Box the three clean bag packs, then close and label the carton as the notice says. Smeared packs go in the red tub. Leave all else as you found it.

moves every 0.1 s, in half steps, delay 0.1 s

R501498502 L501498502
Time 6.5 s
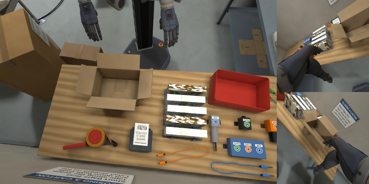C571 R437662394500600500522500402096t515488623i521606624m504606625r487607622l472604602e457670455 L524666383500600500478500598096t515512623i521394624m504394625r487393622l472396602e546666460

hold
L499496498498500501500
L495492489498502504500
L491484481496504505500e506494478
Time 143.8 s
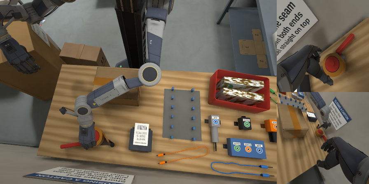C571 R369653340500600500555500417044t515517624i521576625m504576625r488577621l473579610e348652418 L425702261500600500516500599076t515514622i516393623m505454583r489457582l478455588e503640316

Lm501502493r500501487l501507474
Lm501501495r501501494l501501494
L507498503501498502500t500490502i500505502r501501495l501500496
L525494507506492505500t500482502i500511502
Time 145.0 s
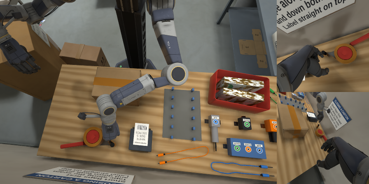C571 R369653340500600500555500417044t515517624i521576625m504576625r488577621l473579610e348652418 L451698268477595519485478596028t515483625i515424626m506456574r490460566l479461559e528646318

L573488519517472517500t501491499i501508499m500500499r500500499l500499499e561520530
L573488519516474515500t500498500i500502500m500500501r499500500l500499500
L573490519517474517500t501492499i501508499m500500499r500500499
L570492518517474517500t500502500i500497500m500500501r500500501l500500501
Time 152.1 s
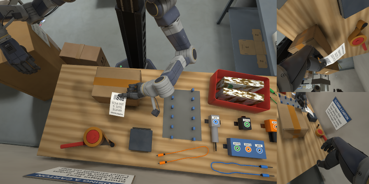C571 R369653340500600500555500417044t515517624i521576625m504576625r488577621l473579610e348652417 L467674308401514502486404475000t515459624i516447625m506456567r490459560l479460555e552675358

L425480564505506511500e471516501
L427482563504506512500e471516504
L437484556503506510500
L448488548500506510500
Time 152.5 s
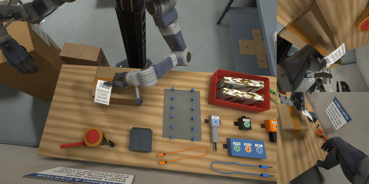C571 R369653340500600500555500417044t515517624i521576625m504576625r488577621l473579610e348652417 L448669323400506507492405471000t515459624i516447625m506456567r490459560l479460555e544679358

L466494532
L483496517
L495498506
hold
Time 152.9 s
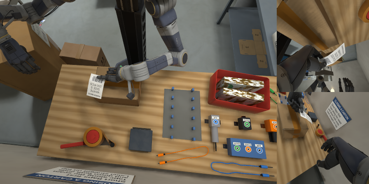C571 R369653340500600500555500417044t515517624i521576625m504576625r488577621l473579610e348652418 L443668328400503508494404472000t515459624i516447625m506456567r490459560l479460555e541681359

hold
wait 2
L504500502
hold
hold
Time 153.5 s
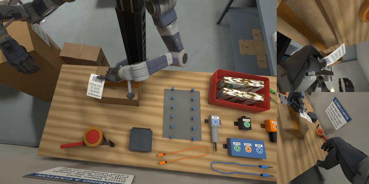C571 R369653340500600500555500417044t515517624i521576625m504576625r488577621l473579610e348652418 L443669328400503508494404472000t515459624i516447625m506456567r490459560l479460555e541681359

hold
B497500505
B488499519
B478497537
L506496508500500503500 B471495548
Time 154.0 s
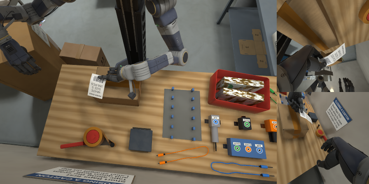C571 R370653339500600500557500418044t515517624i521576625m504576625r488577621l473579610e349652417 L445669328400504506495404471000t515459624i516447625m506456567r490459560l479460555e543681363

B470496548
B476497537
B487499520
hold
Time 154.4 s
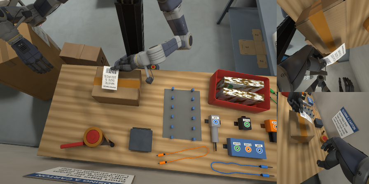C571 R385652341500600499568500427044t515517624i521576625m504576625r488577621l473579610e352652412 L460668340400502492500404472000t515459624i516447625m506456567r490459560l479460555e552681386

hold
hold
hold
hold
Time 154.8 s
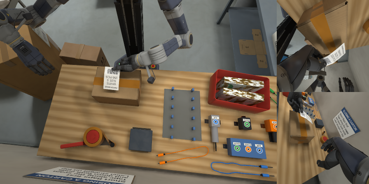C571 R385653338500600500569500427044t515517624i521576625m504576625r488577621l473579610e352652412 L460669338400503491500404471000t515459624i516447625m506456567r490459560l479460555e552681387

hold
hold
hold
hold
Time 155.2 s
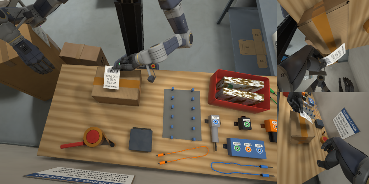C571 R385652340500600500569500427044t515517624i521576625m504576625r488577621l473579610e352652412 L461668340400502491500404471000t515459624i516447625m506456567r490459560l479460555e552681387

R518510501494500505500 L502516503494500495500
R538522502486500508500 L502534506487498489500
R559534499481502511500 L502542506485498486500
R574542496476502515500 L502542506488498487500t499497499i501505499r500499499
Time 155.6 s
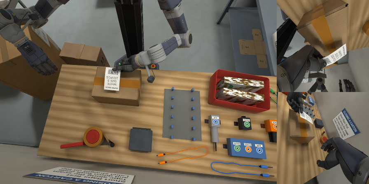C571 R389655339497600495569498427044t515517624i521576625m504576625r488577621l473579610e354655413 L461673339401506491497403475000t515459624i516447625m506456567r490459560l479460555e551682390

R583546489475500516500 L502540503491498491500
R585544485477498516500 L501536502e492508526
R588542481483498517500 L501528502499500498500
R588538478489498515500 L503520500
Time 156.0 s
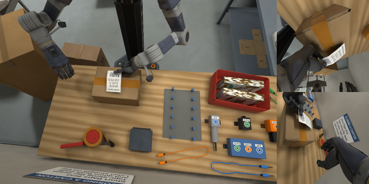C571 R408666335484596477569494428044t515517624i521576625m504576625r488577621l473579610e363666412 L461682340401512489490402482000t515459624i517447625m506456567r490458560l479460555e548685397

R587534474495496514500e535520435 L501510502
R585532471501496512500e546518420
R585526471510494507500e552508408
R583520472518494504500e553496402
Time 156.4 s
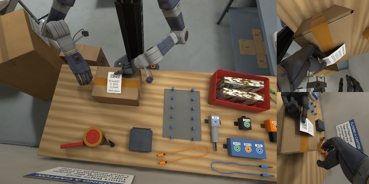C571 R426674329475594475571500430044t515517624i521576625m504576625r488577621l473579610e372669395 L461684340401512489490402482000t515459624i517447625m506456567r490458560l479460555e548685398

R578512478524492500500e554490411
R568504485530492493500e558490426
R555500494532494489500e553494444
R546500502531494488500e546498462
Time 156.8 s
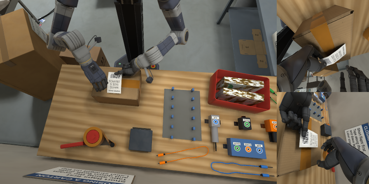C571 R443677324478597494575513435044t515517624i521576625m504576625r488577621l473579610e384668378 L461684340401512489490402482000t515459624i517447625m506456567r490458560l479460555e548685398

R535510504525494487500
R526524506517496490500
R514532505511498495500 L500500503
R502532503503500498500
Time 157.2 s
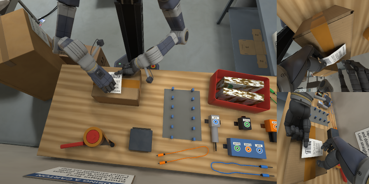C571 R450680326485598510579518441044t515517624i521576625m504576625r488577621l473579610e389669376 L461684340401512489490402482000t515459624i517447625m506456567r490458560l479460555e548685398

R500532503
R500530503
R500526503
R500518503
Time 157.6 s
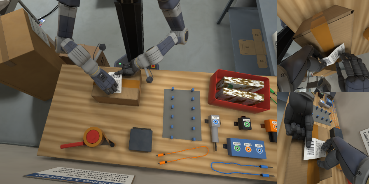C571 R450687326486598511579518441044t515517624i521576625m504576625r488577621l473579610e389672380 L461684340401512489490402482000t515459624i517447625m506456567r490458560l479460555e548685398

R500510503
hold
Ri500501501
hold
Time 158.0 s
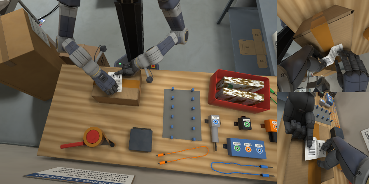C571 R450689326487599510579517441043t515517624i521575625m504576625r488577621l473579610e389673381 L461684340401512489490402482000t515459624i517447625m506456567r490458560l479460555e548685398

hold
Ri499502500
hold
Ri499503500 L498500501
hold
Ri500503501
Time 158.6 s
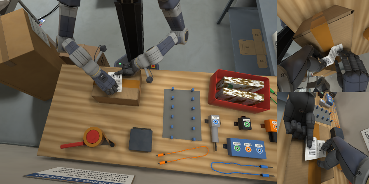C571 R450689326487599510579517441044t515517624i521575625m504576625r488577621l473579610e389673381 L461685340401512489490402482000t515459624i517447625m506456567r490458560l479460555e548685398

hold
Ri500504501
Lt500498499i500502499
R498504501 L500498503t500499500i500501500
R498506501 Lt500501500i500498500
L500498503t500503500i500497500
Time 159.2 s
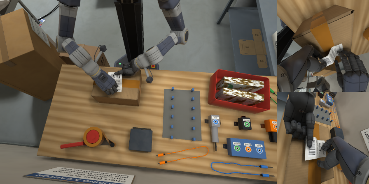C571 R450689326487599510579517441044t515517624i521575626m504576625r488577621l473579610e389673381 L461684340401512489490402482000t515460624i517447625m506456567r490458560l479460555e548685398

Ri500505500 L500498503t500504500i500496500
L500498503t500508500i499492500m500500502r500501502l500500501
L501498512i499491500r500500502l500501502
L504498526i498492500m500500502r500500502l500502503
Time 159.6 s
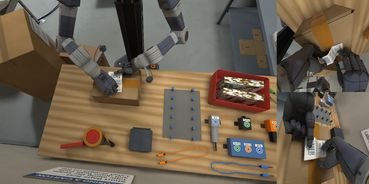C571 R450689326487599510579516441044t515517624i521575625m504576625r488577621l473579610e389673382 L461684340401512489490402482000t515464624i516442625m506456568r490459560l479460555e548685398

R498504501i500506501 L505498538m500500503r500500502l501501503
L506498543i499500500l500500502
L512494541i500502500m500500502r500500502l500500502e495502541
L526488536501500502500m500500502r500500502
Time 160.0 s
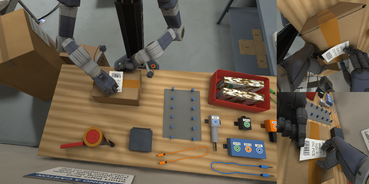C571 R450689326487599510579517441044t515517624i521576625m504576625r488577621l473579610e389673382 L462684347401512489490402482007t515468624i515435625m507456571r490459563l479461558e543688407

R500504507 L545484524505500504500i500502500m500500502
R504504522 L560478508507502507500m500500502r500501501
R506506535 L570472498507502507500r500501501e546482502
R505506541 L572470497507502507500e553478498
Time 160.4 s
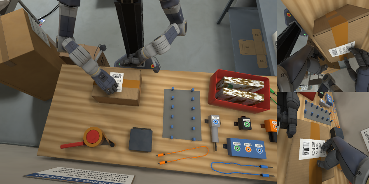C571 R450689327487599510579516440045t515517624i520578625m504576625r488577621l473579610e389674383 L471680352401510489493402479006t515469624i515437625m507456573r490459565l478461560e549686413

R506506545i502501500 L572470497507502507500e540480501
R507508547 L569472497507502507500e528484502
R505508544i503498500 L560476498505502506500e523488501
R503508545i502497501 L545482497505500506500e520490500
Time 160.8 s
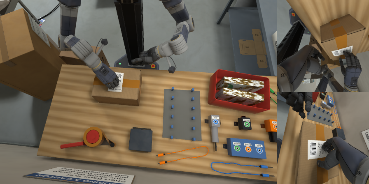C571 R452688335487599509578515440047t515517624i520581625m504576625r488577621l473579610e390677387 L487674351401505491497404473006t515469624i515438625m507456574r490460566l478461560e558681413

R503504542i501497501e515518524 L528488497e514492499
R503504542i501496501e519520526
R503506538e516516523 L501498502
R501506529e512510516
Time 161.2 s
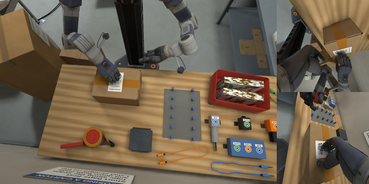C571 R453689344487599509579516440045t515517624i522577626m504576625r488577621l473579610e393682394 L494671350400503491500404471006t515469624i515438625m507456574r490460566l478461560e561680413

R500504520i500499500e507506510
hold
hold
Ri500499499
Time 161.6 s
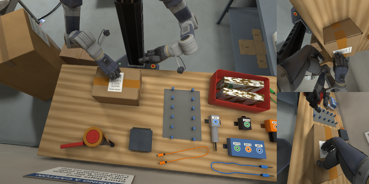C571 R453689347487599510579516440044t515517624i521576626m504576625r488577621l473579610e394682395 L494671350400503491500404471006t515469624i515438625m507456574r490460566l478461560e561680413

hold
Ri500500499
hold
R498502504 L498500504
Ri500500501
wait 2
